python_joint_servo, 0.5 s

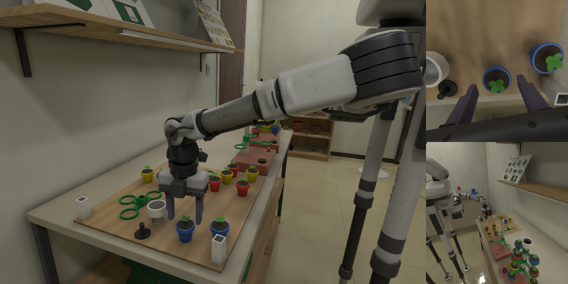R joints -93 105 108 110 81 68 69, 590 310 76, 0 0 -100, -99 -15 0, 62. Torso joints 643. Base. Camera 329 758 434, 37 -88 -30, -92 -39 1
arm.servo_j([-1.624, 1.841, 1.888, 1.925, 1.415, 1.186, 1.196])
arm.gripper.move(0.062)
torso.move(0.643)
base.move(0.000, 0.000, 0.000)

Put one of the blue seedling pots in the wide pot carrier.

arm.servo_j([-1.611, 1.812, 1.924, 1.919, 1.454, 1.161, 1.181])
arm.gripper.move(0.046)
